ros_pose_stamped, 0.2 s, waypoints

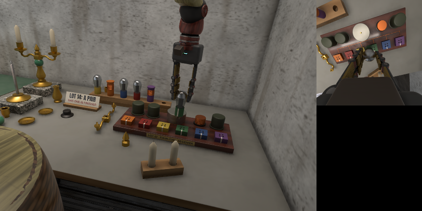R 607 -311 170, 1 0 -100, -26 -97 0, 39. Camera -91 -339 423, 90 15 -40, 19 -98 8
pose: {position: {x: 0.6075, y: -0.3106, z: 0.1700}, orientation: {x: 0.991, y: -0.131, z: 0.003, w: 0.001}}
gripper: {position: 0.0392}

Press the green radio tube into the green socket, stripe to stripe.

pose: {position: {x: 0.5887, y: -0.3248, z: 0.1592}, orientation: {x: 1.000, y: -0.031, z: -0.002, w: 0.004}}
gripper: {position: 0.0318}
